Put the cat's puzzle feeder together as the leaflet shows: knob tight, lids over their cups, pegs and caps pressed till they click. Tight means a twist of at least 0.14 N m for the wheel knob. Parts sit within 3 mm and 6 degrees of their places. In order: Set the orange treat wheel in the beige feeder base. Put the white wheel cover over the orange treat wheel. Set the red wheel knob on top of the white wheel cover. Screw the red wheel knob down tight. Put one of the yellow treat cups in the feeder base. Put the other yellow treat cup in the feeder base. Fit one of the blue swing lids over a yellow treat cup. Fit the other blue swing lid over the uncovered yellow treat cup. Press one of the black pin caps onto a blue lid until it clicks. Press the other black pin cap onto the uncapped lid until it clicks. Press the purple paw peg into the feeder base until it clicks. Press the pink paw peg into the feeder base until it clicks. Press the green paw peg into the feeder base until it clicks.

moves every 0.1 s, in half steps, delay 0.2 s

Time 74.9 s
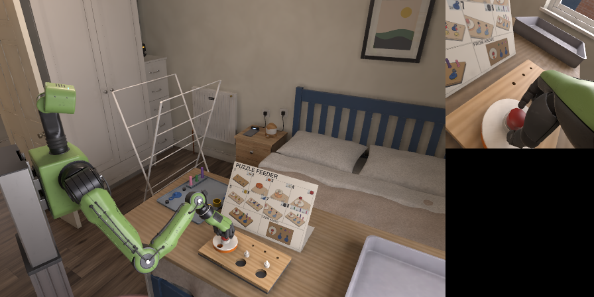C526 R494731509506599516594500465027t514518624i515576626m507544574r490540566e420716461

R500502506480472505500
R500502506480470503500
R500502506482470502500
R500502506484472502500
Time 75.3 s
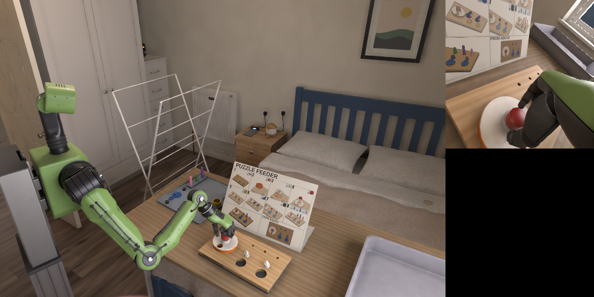C526 R494731509501600501599500484027t514518624i515576626m507544574r490540566e421716464

R499502504485478501500
R499504504489482500500
R499504504489484500500
R499504503492488501500
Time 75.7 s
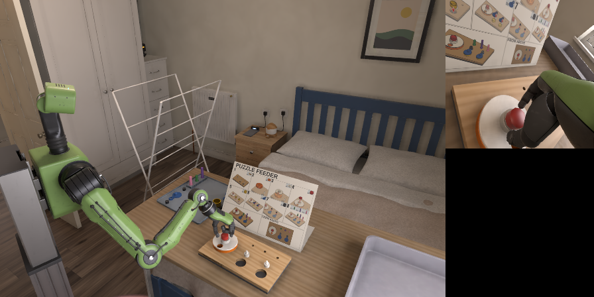C526 R494730510501599489600500503027t514518624i515576626m507544574r490540566e422716466

R499502503
hold
Rt500504500i500495500
Rt500505500i500494500
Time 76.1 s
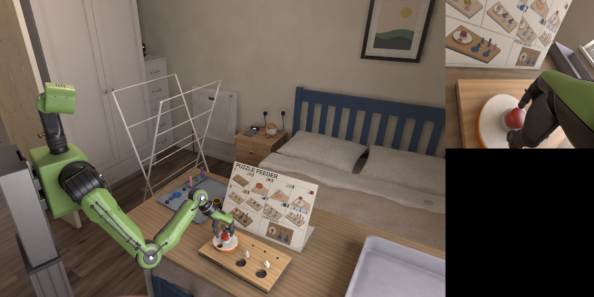C526 R494731510501599485599500510027t514518624i515576626m507544574r490540566e422716466

Ri500494500
Rt500504500i500494500
Rt500504500i500498500
Rt500504500
Rt501503499i501492498
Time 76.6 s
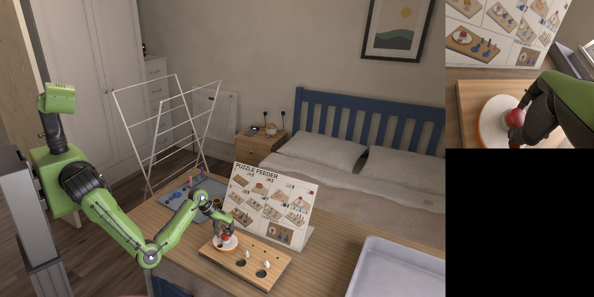C526 R494731510501599485599500510019t515523624i515570626m507544574r490540566e422716466

Rt501509498i502485497m500500498r500500498
Rt502515496i503480494m500500497r500500497
Rt501516496m500500497
Ri502480495m500500497r500500497
R498502501504506499500t501516496m500500497r500500497
R498502501508512499500m500500497
